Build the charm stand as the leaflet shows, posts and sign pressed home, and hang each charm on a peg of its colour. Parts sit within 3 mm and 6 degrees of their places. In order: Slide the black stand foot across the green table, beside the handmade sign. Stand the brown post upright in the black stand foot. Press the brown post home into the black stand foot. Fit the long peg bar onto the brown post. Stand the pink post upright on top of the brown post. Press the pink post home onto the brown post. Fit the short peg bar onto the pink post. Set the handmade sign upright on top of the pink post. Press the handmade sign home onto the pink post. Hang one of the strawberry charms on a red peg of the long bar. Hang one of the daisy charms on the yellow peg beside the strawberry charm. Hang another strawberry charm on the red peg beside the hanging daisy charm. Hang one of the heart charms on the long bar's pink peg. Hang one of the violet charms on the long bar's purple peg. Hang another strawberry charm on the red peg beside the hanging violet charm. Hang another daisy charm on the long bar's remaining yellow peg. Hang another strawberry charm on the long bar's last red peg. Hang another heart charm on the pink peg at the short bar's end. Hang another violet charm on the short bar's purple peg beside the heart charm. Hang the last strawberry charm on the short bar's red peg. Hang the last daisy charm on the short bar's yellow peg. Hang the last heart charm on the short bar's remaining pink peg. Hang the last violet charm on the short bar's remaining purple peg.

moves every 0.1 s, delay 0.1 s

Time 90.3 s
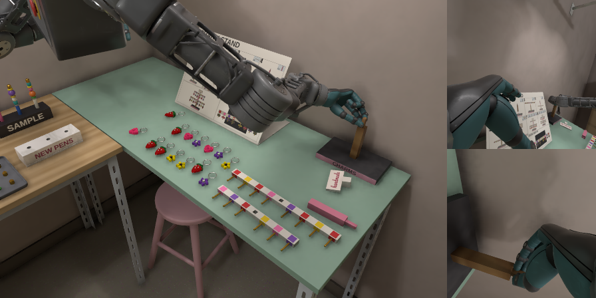C538 R600644467571541442565496576007t513526624i521545620m507551622r490543555e516589400 L429604547558552437418538456096t515512623i521394624m504394625r487393622e330593496

Rt502490500i502529504r500499505
Rt501496500i501533503m500514501r500499505
Rt501502500i500511501m500505501r500499505
Ri500500501r500499505
hold
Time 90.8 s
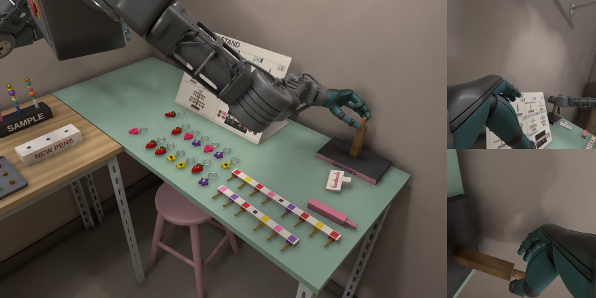C538 R600645467571541442565496576045t515517624i523580625m507575625r490541563e516589400 L429604547558552437418538456096t515512623i521394624m504394625r487393622e330593496

hold
R491495507
R481491513501500501500
R471491507504500504500t500508499i500497500m499496499r500500499
R467495491508500508500t500503500i500498500m499498500r500499500
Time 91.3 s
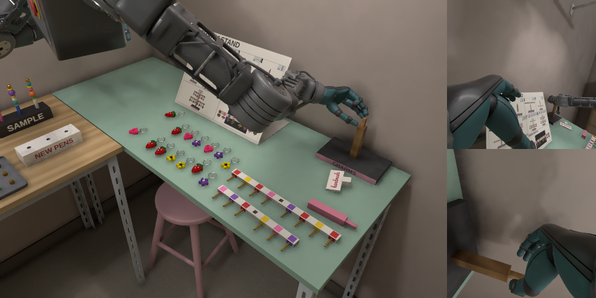C538 R595642471570542443565496576042t515518624i523575625m507575625r490541566e515590399 L429604547558552437418538456096t515512623i521394624m504394625r487393622e330593496

R465499472511500511500t500510499i500495500m500495499r500500499e493489455
R464503463513500513500t500498501i501500500m500501501r500500501e491482447
R465505458514500514500e489476444
R465505457514500514500e487472444
R467505456514500514500m500501500e487465447
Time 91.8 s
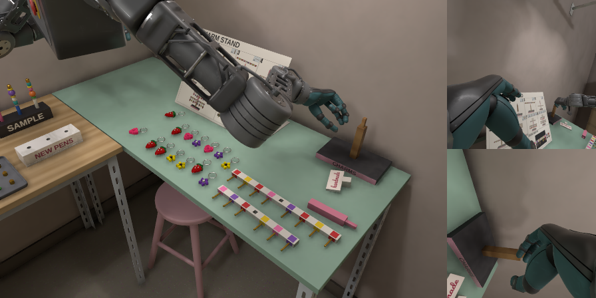C538 R576644456559566454565494575037t515521624i524573625m506573626r490540566e510580373 L429604547558552437418538456096t515512623i521394624m504394625r487393622e330592496

R467505456514500514500
R468506455514500515500
R469508455514500515500
R471510456513500516500
R473512457513500516500
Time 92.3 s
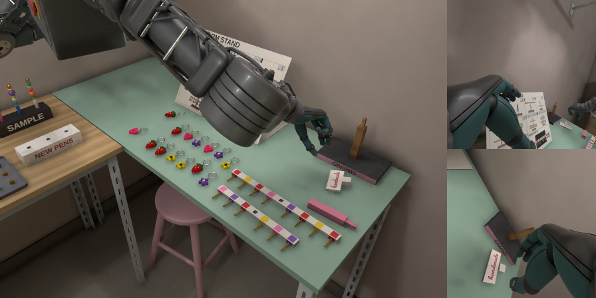C538 R559647434540588473567492574038t515521624i524574625m506574625r490540566e503557352 L429604547558552437418538456096t515512623i521394624m504394625r487393622e330592496

R475514459513500516500
R477518461512500516500
R480523466512501516500
R484528470511501516500
R488527478509501514500
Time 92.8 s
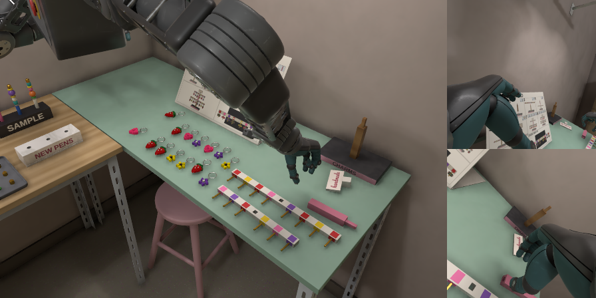C538 R546657416513599493569496572038t515521624i524574625m506574625r490540566e499542347 L429604547558552437418538456096t515512623i521394624m504394625r487393622e330592496

R493522486506501511500
R496514494504500506500
hold
R500501500500500500500
hold
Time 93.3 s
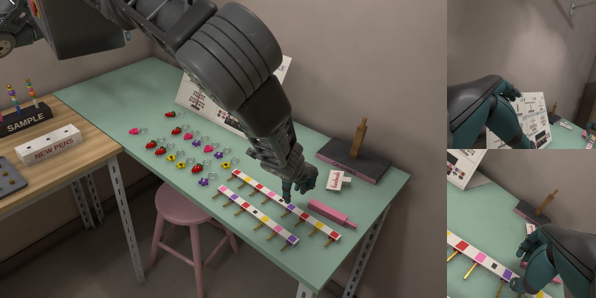C538 R543665411500600501570499572038t515521624i524574625m506574625r490540566e500544347 L429604547558552437418538456096t515512623i521394624m504394625r487393622e330592496

hold
hold
R495507505
R490516510
R486522513
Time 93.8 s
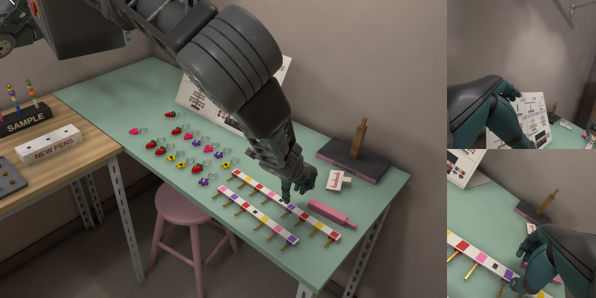C538 R541667413500600501570499572038t515521624i524574625m506574625r490540566e500547347 L429604547558552437418538456096t515512623i521394624m504394625r487393622e330592496

R488523512
R492521508
R497519504
R499518501
R500516500500500501500
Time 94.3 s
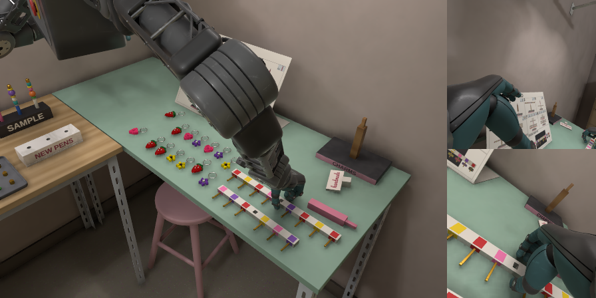C538 R538677416500600501570499572039t515520624i524574625m506574625r490540566e500557349 L429604547558552437418538456096t515512623i521394624m504394625r487393622e330592496

R499511499
Rt499512500i499489500m500488500
Rt498512500
Ri500489500m500489500
Rt498512499m500498500
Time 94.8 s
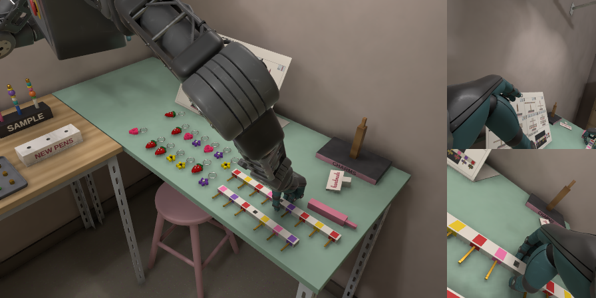C538 R538677415498600500570501572025t517523625i524563625m506563625r490540566e500557349 L429604547558552437418538456096t515512623i521394624m504394625r487393622e330592496

Rt499511498i500496499m500496499r500500499
Rt501529491i498488496m499488495r500500497
Rt503544480i496480491m499481490
Rt503545478i497481492m499482490r500500497
Rr500500497
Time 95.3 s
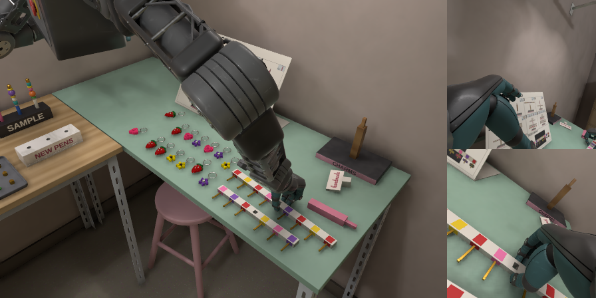C538 R538678414498600500570502572016t518527624i523558624m507557623r490540563e500556349 L429604546558552437418538456096t515512623i521394624m504394625r487393622e330592496

Rt503542480
Rt502539483i496485494m498486493r500500497
Rt501534487i496489496m499489495
Rt500528490i497491496m500491496r500501497
R501508505t500522494i498494498m501494498r500501497
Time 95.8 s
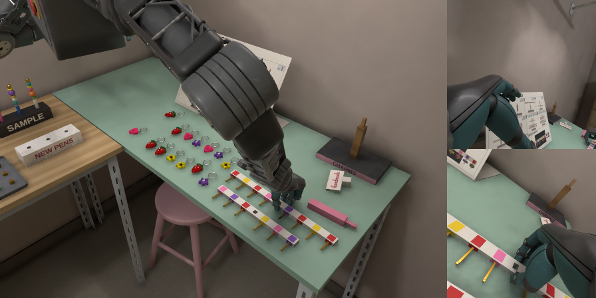C538 R538678415498600500570502572016t517526624i524558624m506557624r490541559e500557349 L429604547558552437418538456096t515512623i521394624m504394625r487393622e330592496

R501499505t499519495i499495498m500495498
R502487505t499518495r500501499
R507474510501499496500
R514465513500499495500t501520494i498492497m499491496r500502499
R521462521499499494500t501524492i498489496m499488494
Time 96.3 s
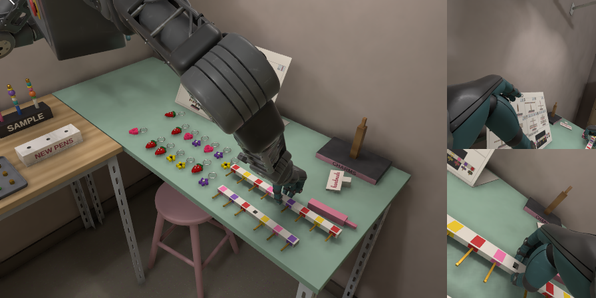C538 R540670418502600500569499572017t516528624i524559625m507559625r490543556e500552348 L429604547558552437418538456096t515512623i521394624m504394625r487393622e330592496

R526462527499499494500t502526492i498488496m499487494
R530463529499499494500t502528490i498486495m499486493
R533465529500499495500m499486494
R534467530500499496500t502527491i497487495m499487494
R535468531500499496500t502526491i497488495
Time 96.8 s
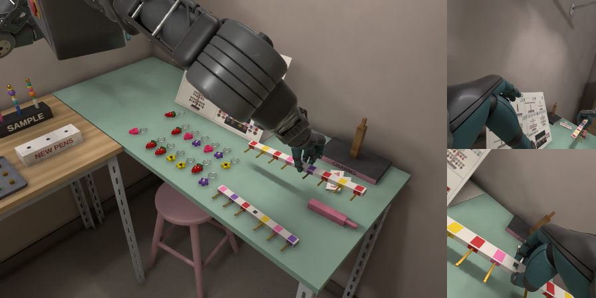C538 R556652432511599499568493573016t517528624i524559625m506559625r490544556e503550350 L429604547558552437418538456096t515512623i521394624m504394625r487393622e330592496

R537470530500499497500t502524492i497489496m499488495
R539472529500499498500t501522493m499489495
R541475529500499500500t501521494i498490497e518513520
R542477530500499501500t501520494m500490496
R544480530500499502500m500491496
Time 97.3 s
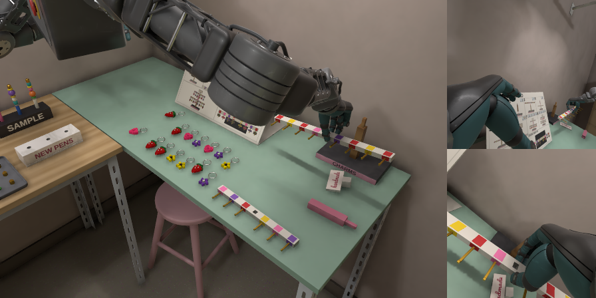C538 R576638447513599499566492574017t517527625i523559625m506558625r490544556e510557358 L429604547558552437418538456096t515512623i521394624m504394625r487393622e330592496

R546484528500499503500t500519494i499491496
R548490527501499505500t500518495i499492497m499492496
R548495525501499507500t500517495
R540500520501499508500t500519495i499491497m499491496
R530503514501500506500t500521494i499490497
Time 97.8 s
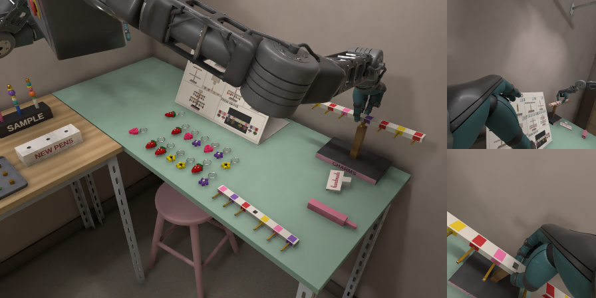C538 R598634461503600500565498576017t517527625i523559625m506559625r490544556e521565378 L429604547558552437418538456096t515512623i521394624m504394625r487393622e330592496

R516504507501500503500t500522493i499489496m500490495
R506502502500500501500
Rt500520494i498490496m500491496
Ri498491497
Rt500519494
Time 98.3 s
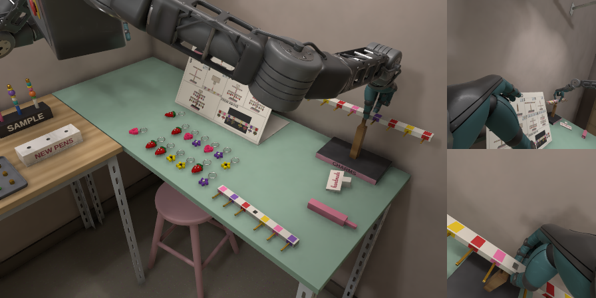C538 R602634462500600501565500576017t517527625i523559625m506559625r490544556e523566383 L429604547558552437418538456096t515512623i521394624m504394625r487393622e330592496

R500502500
R501506501500500501500t500518495
R501507502500499502500i499491497
hold
R501501500
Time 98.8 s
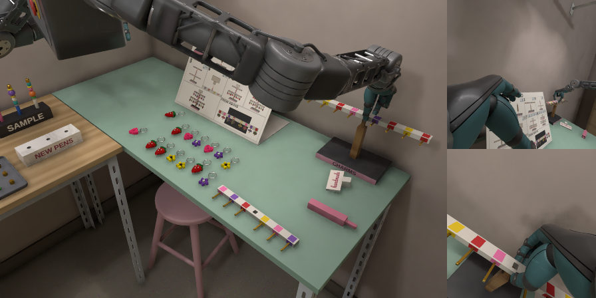C538 R602637463498600500565501576017t517527625i524559625m506559625r490544556e524567385 L429604547558552437418538456096t515512623i521394624m504394625r487393622e330592496

R501503500
R500506500
R499507500
R500506500
Rt501518495i498492497m499492496
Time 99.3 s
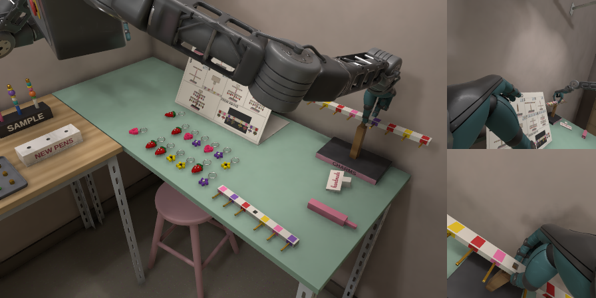C538 R603639463498600501565501576017t517527625i524559625m506559625r490544556e524568386 L429604547558552437418538456096t515512623i521394624m504394625r487393622e330592496

hold
hold
R500506499t501519494i499491496
R500513500t501520494m500491496
R499515500t501521494i498490496
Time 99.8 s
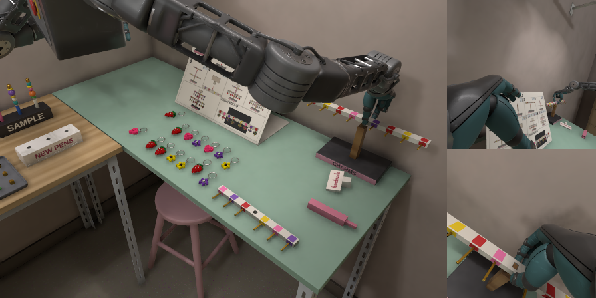C538 R603642463498600500565501576017t517527625i524559625m506558625r490544556e523570387 L429604547558552437418538456096t515512623i521394624m504394625r487393622e330592496

R500511500t500517496i498492498m500493497
R500506500t500506499i500497499m500498499
Rt500499500i501501500m500501500
Rt500497500i500504500m500504500
Rt500496499i500505500m499505500
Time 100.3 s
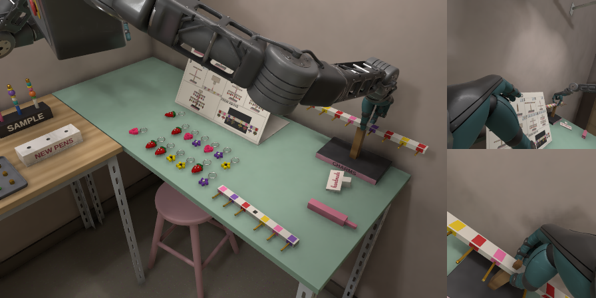C538 R602645463498600501565501576021t517525625i524561625m506560625r490544556e523571388 L429604547558552437418538456096t515512623i521394624m504394625r487393622e330592496

Rt499489499i500515500m500516500r500498504
Rt498494500i500512501m500513501r500499505
Ri500508500r500499505
Rt499501500r500499505
Ri500501500r500499505
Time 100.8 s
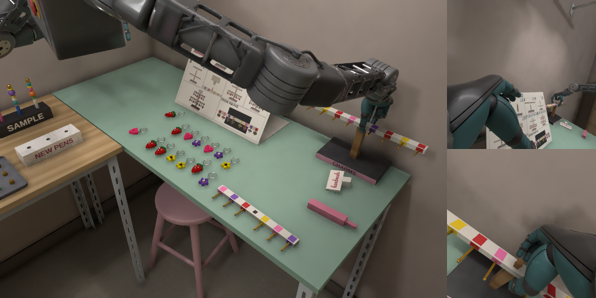C538 R602645463498600500565501576042t515517625i524575625m506575625r490542562e523571388 L429604547558552437418538456096t515512623i521394624m504394625r487393622e330592496

Rr500499504
Rr500499502
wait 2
R500489500
R499477498
R497471489502500501500
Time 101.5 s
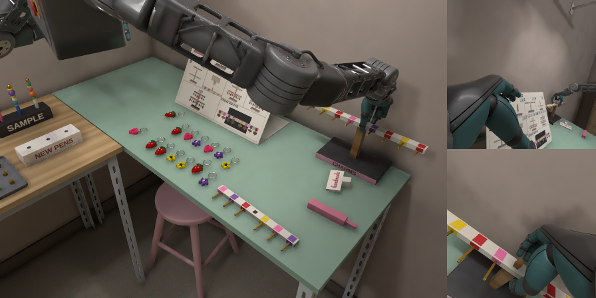C538 R602642463498600500565501576042t515518624i524575625m506575625r490540566e523569386 L428604547558552437418538456096t515512623i521394624m504394625r487393622e330592496

R492475477503499502500e494484472
R485486463503498503500e488484463
R481494455504498503500e483484459
R478504451505498504500
R477508451505499505500
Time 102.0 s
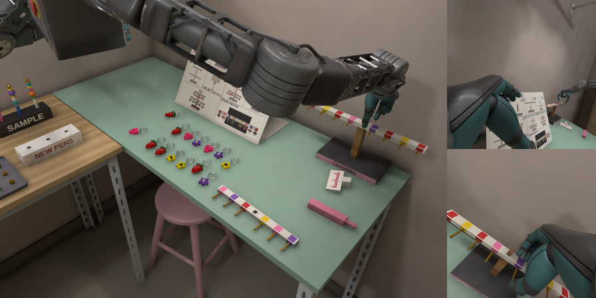C538 R596634447495600506563499577042t515518624i524575625m506575625r490540566e517562368 L429604547558552437418538456096t515512623i521394624m504394625r487393622e330592496

R476514453504499505500
R477517455504499505500
R476522457504499505500
R477526458504500505500
R477530460503500505500
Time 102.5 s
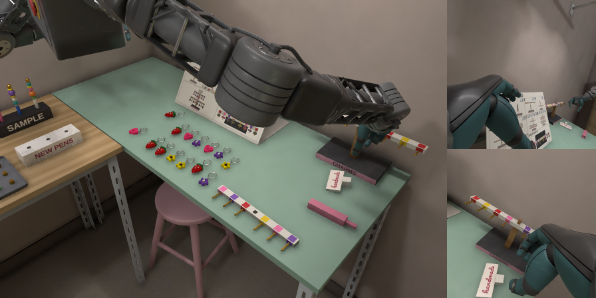C538 R584642425486598513562498578042t515518624i524575625m506575625r490540566e508556356 L429604547558552437418538456096t515512623i521394624m504394625r487393622e330592496

R478532462503500505500
R479535466503500505500
R481536469503500504500
R484531476503500503500
R489523482502501502500
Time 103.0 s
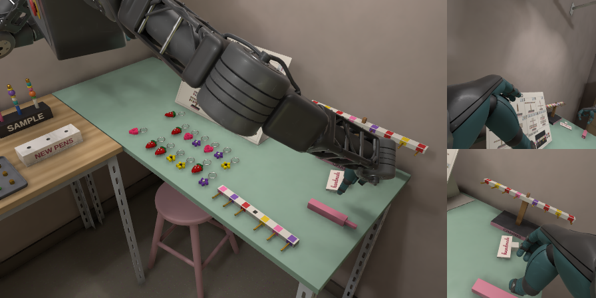C538 R573659407479596518562499578042t515518624i524575625m506575625r490540566e504560353 L429604547558552437418538456096t515512623i521394624m504394625r487393622e330592496

R494513490
R498505497500500501500
R500500500
hold
hold
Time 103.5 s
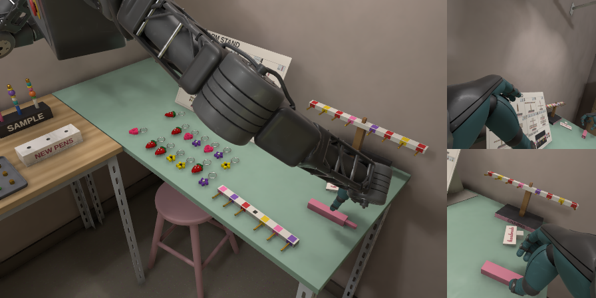C538 R571663404477595519563499578042t515518624i524575625m506575625r490540566e503562353 L429604547558552437418538456096t515512623i521394624m504394625r487393622e330592496

R495507504
R490513509
R486519512e500506503
R486520510
R492519507
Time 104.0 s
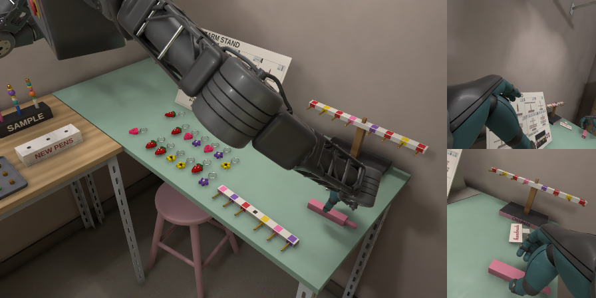C538 R566669407477595519563499578042t515518624i524575625m506575625r490540566e503564354 L429604547558552437418538456096t515512623i521394624m504394625r487393622e330592496

R496518503
R499516501e496517505
R500514499
R499509499
R500503500
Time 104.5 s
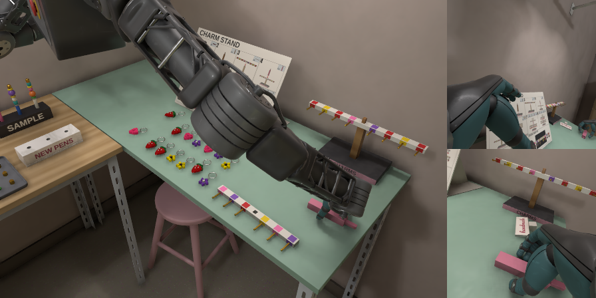C538 R565677408477595520563499578042t515518624i524575625m506575625r490540566e502571357 L429604547558552437418538456096t515512623i521394624m504394625r487393622e330592496

hold
Rt500506500i500494500m501494500
Rt500512500i500488500m500488500
Rt500512500i500487500m500488500
Rt500510500i500494500m500495500
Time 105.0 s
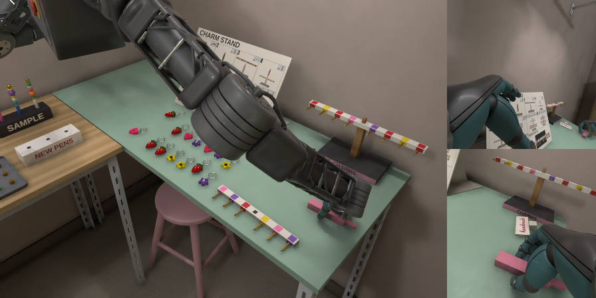C538 R565677408477595519563499578022t515528624i524565626m506565626r490540566e502571357 L429604547558552437418538456096t515512623i521394624m504394625r487393622e330592496

Rt500503500i500496500m500496500
Rt501514495i499492497m500492496r500500499
Rt503529488i497483494m499484493r500500497
Rt504535483i497482492m499483491
Rt503527489i498486495m499487494r500500497
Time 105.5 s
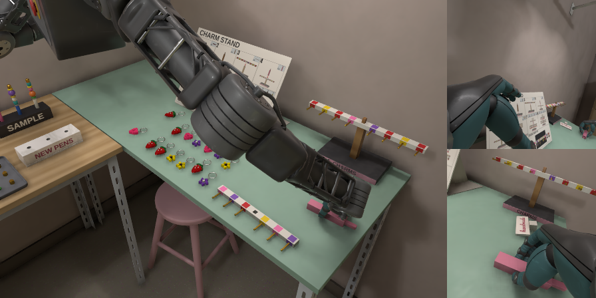C538 R565677408477595519563499578016t515531624i524562625m506562625r490540563e502571357 L429604547558552437418538456096t515512623i521394624m504394625r487393622e330592496

Rt502522492i498488496m499489496r500500497
Rt502521492
Rt502520493i498489497m499490496r500500497
Rt502518494i499490497m500491496
Rm500492496r500501497
